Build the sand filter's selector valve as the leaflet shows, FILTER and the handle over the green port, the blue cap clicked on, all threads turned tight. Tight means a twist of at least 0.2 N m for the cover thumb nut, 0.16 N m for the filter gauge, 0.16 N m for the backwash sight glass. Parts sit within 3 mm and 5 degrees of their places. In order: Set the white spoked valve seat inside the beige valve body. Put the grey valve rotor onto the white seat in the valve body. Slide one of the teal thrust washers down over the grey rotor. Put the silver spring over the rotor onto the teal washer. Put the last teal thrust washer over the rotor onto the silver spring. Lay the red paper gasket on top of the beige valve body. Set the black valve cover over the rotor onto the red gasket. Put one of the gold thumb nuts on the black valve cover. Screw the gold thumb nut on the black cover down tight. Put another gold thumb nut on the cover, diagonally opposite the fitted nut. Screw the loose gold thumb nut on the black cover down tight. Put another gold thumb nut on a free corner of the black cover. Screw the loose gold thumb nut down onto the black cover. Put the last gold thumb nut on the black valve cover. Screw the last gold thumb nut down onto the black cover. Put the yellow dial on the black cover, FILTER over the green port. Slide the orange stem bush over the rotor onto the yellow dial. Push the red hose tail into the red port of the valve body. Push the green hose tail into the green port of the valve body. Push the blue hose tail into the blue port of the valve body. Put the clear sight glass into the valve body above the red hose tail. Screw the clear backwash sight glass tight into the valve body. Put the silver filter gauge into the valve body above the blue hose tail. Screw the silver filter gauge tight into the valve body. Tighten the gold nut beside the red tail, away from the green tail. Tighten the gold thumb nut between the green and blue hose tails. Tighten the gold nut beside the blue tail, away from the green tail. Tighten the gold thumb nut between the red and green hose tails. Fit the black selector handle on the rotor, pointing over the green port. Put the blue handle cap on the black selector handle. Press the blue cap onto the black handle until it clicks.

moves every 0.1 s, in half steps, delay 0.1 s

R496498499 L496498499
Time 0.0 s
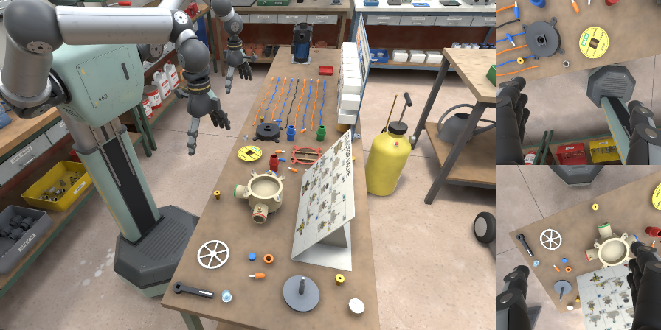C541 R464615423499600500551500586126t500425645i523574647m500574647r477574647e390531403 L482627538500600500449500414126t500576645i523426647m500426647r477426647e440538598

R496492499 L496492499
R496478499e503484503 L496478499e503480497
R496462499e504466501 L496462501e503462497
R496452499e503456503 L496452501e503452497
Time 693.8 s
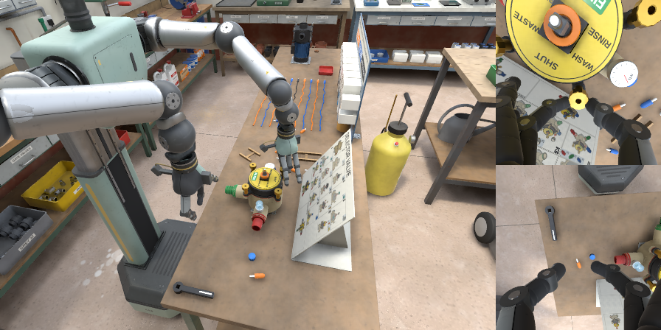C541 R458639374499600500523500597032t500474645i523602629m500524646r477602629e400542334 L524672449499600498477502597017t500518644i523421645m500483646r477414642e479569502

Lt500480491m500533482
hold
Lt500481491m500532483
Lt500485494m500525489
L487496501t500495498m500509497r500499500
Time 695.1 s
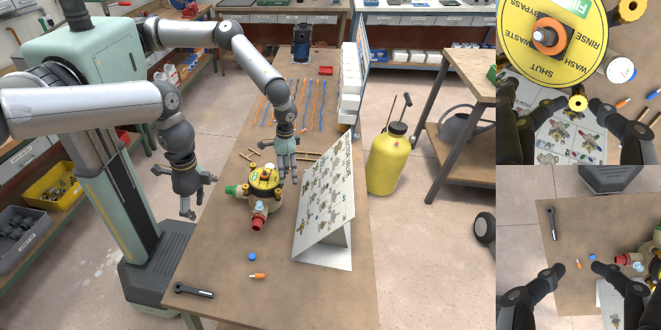C541 R458638373500600500523500597032t500474645i523602629m500524646r477602629e400542334 L523672449498600499488501599028t500523644i523417643m500478647r477412641e479568502

Lt500502501m500499500r500494495
L498498501500492500500i500490492r500491493
L498496501500460500500i500493494r500490492e496508493
L498494501500426500500
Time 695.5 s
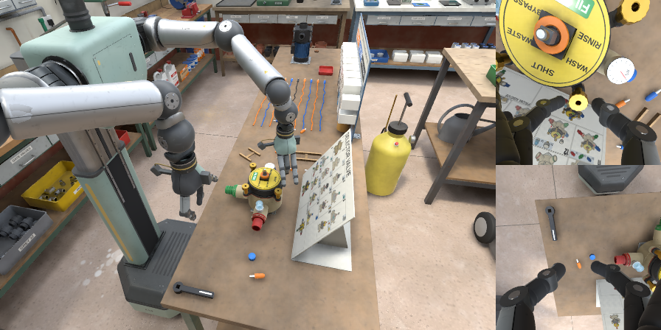C541 R458638374500600500523500597032t500474645i523602629m500524646r477602629e400542334 L523672449498600499482501598033t500526645i523401633m500475647r477405636e479568502

L499496504500410500500
L497498503500406500500
L497498503500406500500
L497498503499412502500t500499500m500502500e497520495
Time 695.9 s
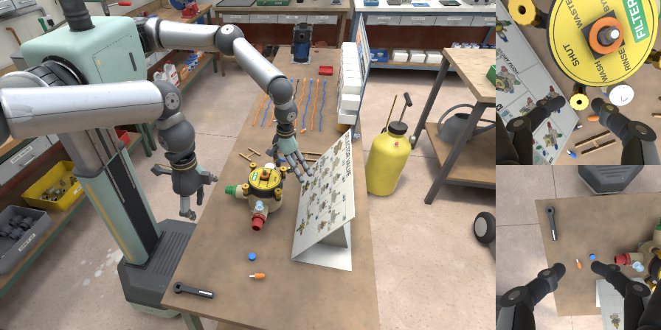C541 R458638374500600500523500597032t500474645i523602629m500524646r477602629e400542334 L523671449499600499425500566033t500526645i523398629m500475647r477398630e479572503

L497504503500444500500t500496499m500506499
L498508501t500498500m500501500
L497506503500496500500t500495500m500503500
Lt500495500m500504500
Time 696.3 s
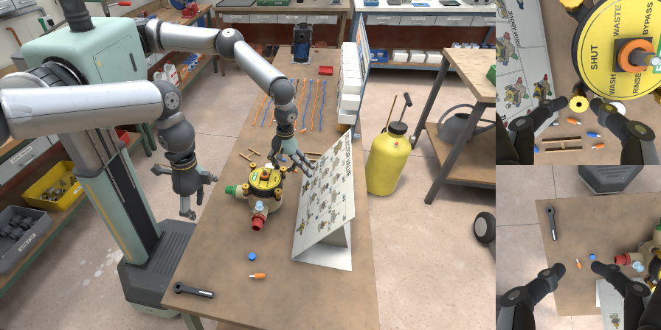C541 R458638374500600500523500597032t500474645i523602629m500524646r477602629e400542334 L523672449499600499407499537028t500524645i523398629m500479646r477398629e479575503

L497498503t500495500m500504500
Lt500498500m500501500
Lt500488495i500503502m500518493r500502501
Lt500477489i500506505m500534482r500505504
Lt500470484i500506505m500542474r500506505
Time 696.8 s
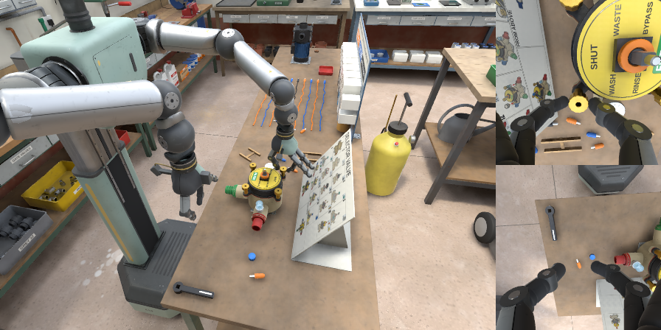C541 R458638374500600500523500597032t500474645i523602629m500524646r477602629e400542334 L523672449499600499407499537023t500521645i523398630m500481646r477398630e479575503

L497498503498504499500i500506505r500506505
L499496504498522499500t500470485i500506505m500541475r500506505
L499496504500540500500i500507505r500506505
L499496504501548498500i500507504r500507505
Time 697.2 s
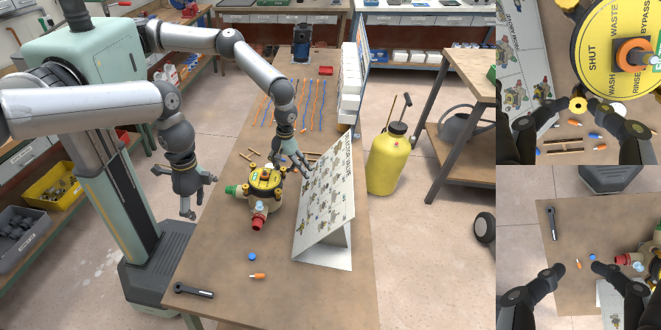C541 R458638373500600500523500597032t500474645i523602629m500524646r477602629e400542334 L523673448498600498410499543019t500520644i523405636m500482645r477405635e479575504

L500496506501546498500i500507504r500506504
L502496507500530500500i500507504r500503502
L503496505500512500500i500507504r500503502
L501496504i500507504r500503502
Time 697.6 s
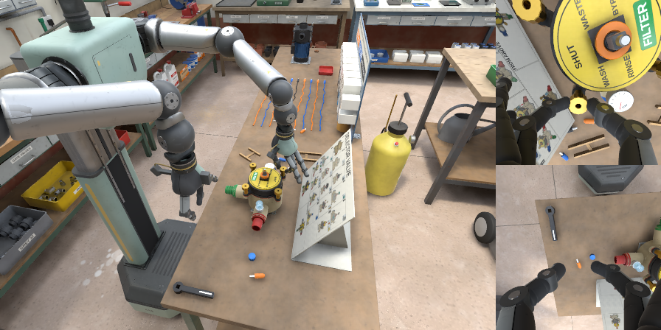C541 R458638373500600500523500597032t500474645i523602629m500524646r477602629e400542334 L523673448498600498426500567018t500519644i523413641m500483645r477411640e479573503

hold
L501496504500504500500i500504502r500501500
L501496504500520500500
L501496504501538498500e497486489
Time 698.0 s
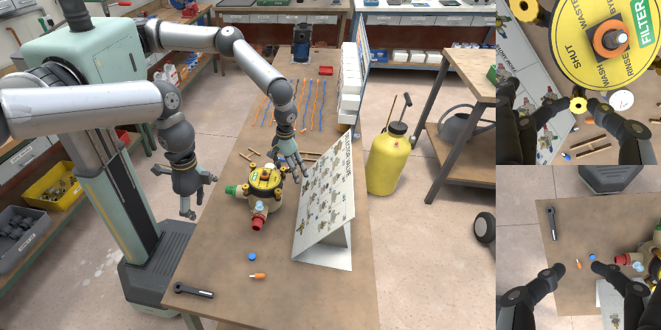C541 R458638374500600500523500597032t500474645i523602629m500524646r477602629e400542334 L523673448498600498428500569018t500519644i523420644m500483645r477414642e479573503

L501496504501548498500i500502500r500503502
L499496504500548500500t500472486r500505502
L499496504500532500500
hold
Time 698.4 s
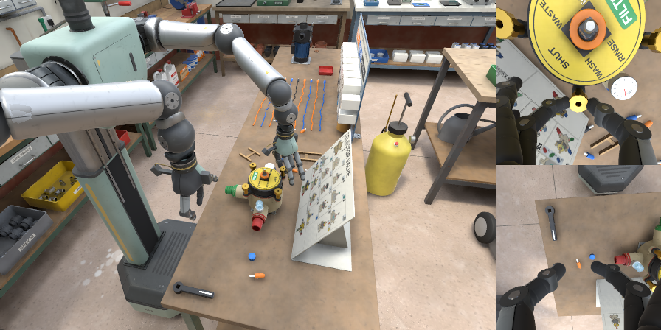C541 R458638374500600500523500597032t500474645i523602629m500524646r477602629e400542334 L523673449498600498451501587019t500519644i523423645m500483645r477416643e479571502

Lr500504501
hold
Lt500478490m500532483r500502501
Lt500492497m500512496r500498500
L498496501500502500500t500501500m500500501r500497499
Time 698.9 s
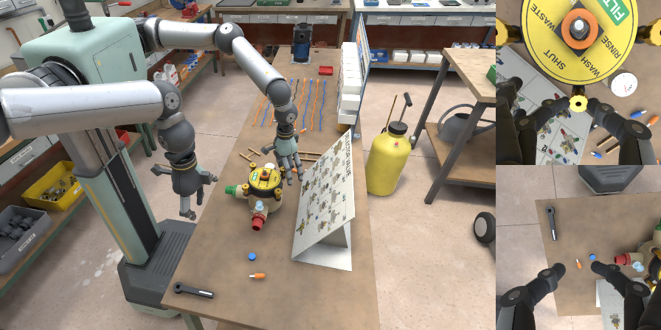C541 R458638374500600500523500597032t500474645i523602629m500524646r477602629e400542334 L523673449499600499455501589019t500520644i523423645m500483646r477422645e479570502

L498496501500500500500m500499500
L498496501
L497496503500498500500t500500499m500500499
L497494503t500502500i500497499m500497500r500497499
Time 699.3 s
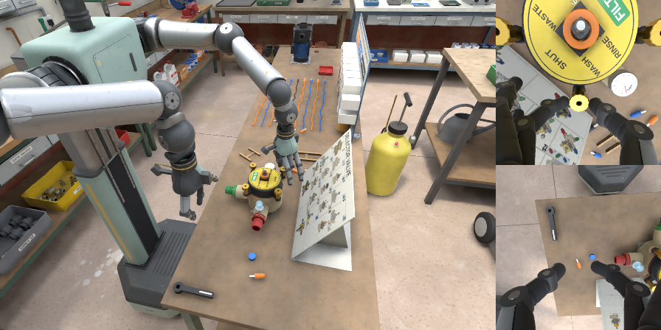C541 R458638374500600500523500597032t500474645i523602629m500524646r477602629e400542334 L523672449499600499455501589024t500522645i523423645m500481646r477420644e479570502

Lt500503500m500496500
Lt500503500r500498499
Lt500502500i500497499m500498500r500498499
Lt500501500i500488493m500499500r500490494
L497494503t500501500i500484490m500498500r500487491
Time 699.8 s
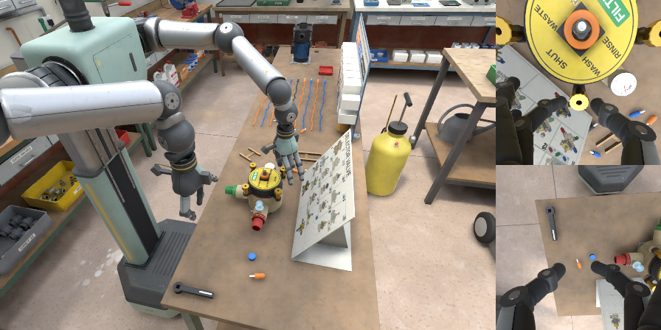C541 R458638374500600500523500597032t500474645i523602629m500524646r477602629e400542334 L523672449499600499454501589030t500525645i523420644m500477646r477417643e479570502

L497472503i500484490r500487491
L494446500500498500500i500487491r500489492
L476432490498490499500i500492494r500492494
L454436480500482500500i500495496
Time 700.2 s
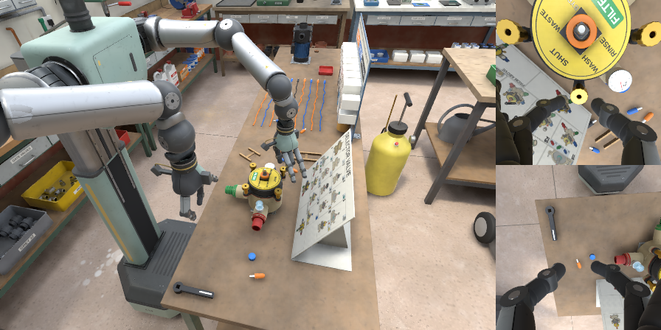C541 R458638374499600500523500597032t500474645i523602629m500524646r477602629e400542334 L523666448499600499454501589033t500526645i523402633m500475646r477402633e479566504

L430462465500474500500r500498498
L416488456500468500500e497494489
L411506452499466502500e493492478
L413510453499466502500r500498498e492498469
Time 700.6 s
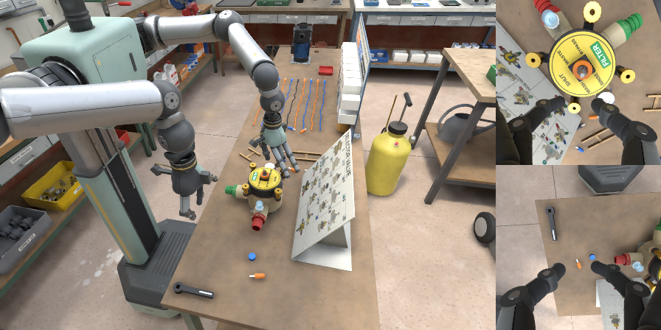C541 R458638374500600500523500597032t500474645i523602629m500524646r477602629e400542334 L510657441499600498438501579033t500526645i523397629m500475646r477399631e479562505

L420514459500466500500r500497497
L427518462500468500500
L443524473499478502500
L461528482499486502500
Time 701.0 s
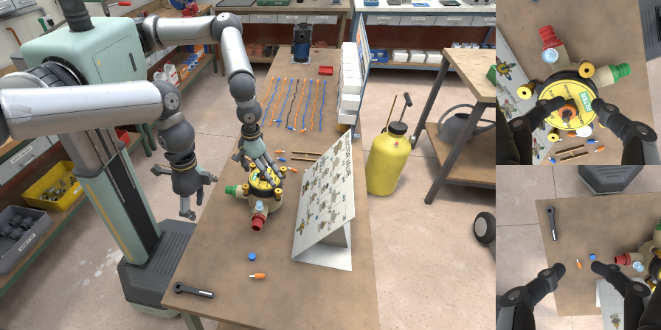C541 R458638373500600500523500597032t500474645i523602629m500524646r477602629e400542334 L493661431499600499421500561033t500526645i523397629m500475646r477400631e478563500

L478532490
L492530498
L497516503
L499504504
